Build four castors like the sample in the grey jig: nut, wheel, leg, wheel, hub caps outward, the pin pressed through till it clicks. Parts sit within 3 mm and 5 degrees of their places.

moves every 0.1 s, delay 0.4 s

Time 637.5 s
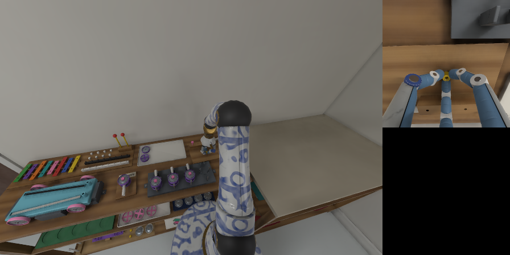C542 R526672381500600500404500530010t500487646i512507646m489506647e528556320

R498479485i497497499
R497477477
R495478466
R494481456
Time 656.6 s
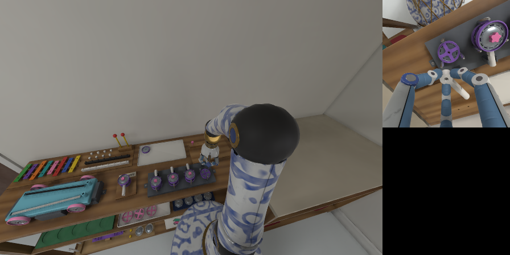C542 R522653346500600501428499570019t500483646i514508646m484510646e527538285

R500500500499500500500
hold
hold
R500508500500508500500
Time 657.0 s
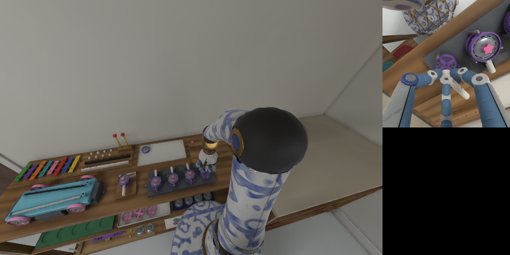C542 R520655341500600501437499578019t500483646i514508646m484510646e527537281

R499516500500515500500
R499516501500511500500
R500511500i489495495
R500507499501499499500
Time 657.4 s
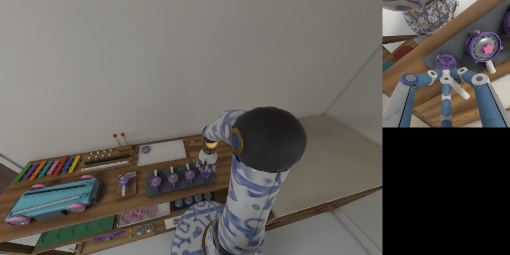C542 R520656341500600500439500579019t500483646i514508646m484510646e527537282

R500503500501496499500
R500501500500495498500
R500502500500496498500
R499502500501500498500
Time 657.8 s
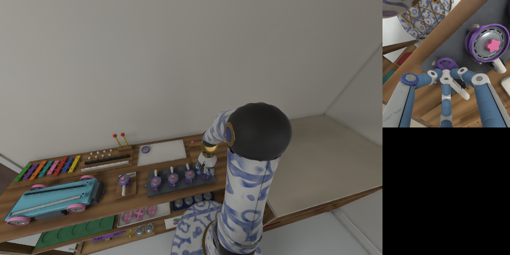C542 R520662341500600500449500586019t500483646i514508646m484510646e526539287

R499502500501503498500t500506497i491495495m509496496
Rt500505497i492496496m507497497
Rt500506498
hold
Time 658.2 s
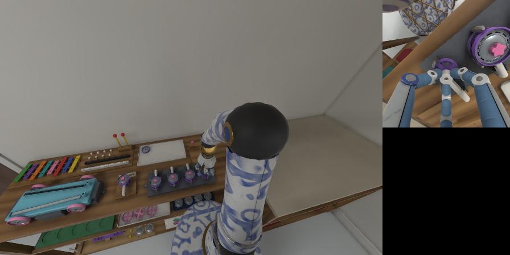C542 R520663341503600501445501583019t500483646i514508647m484509646e525539288

hold
R501498500499499502500
R502497500498499504500
R501498500499498503500
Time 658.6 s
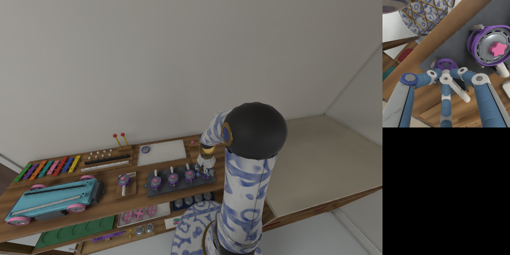C542 R519663341504600502447501585019t500482646i515508646m484509646e524539288

R500500500500496500500
R499501500500496498500
R499501500500498498500
R500501500501501498500
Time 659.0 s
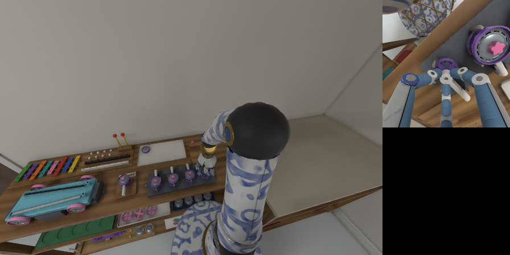C542 R520662341501600500446500584019t500483647i515508646m484510646e525539287

R500502500501503499500
hold
hold
hold
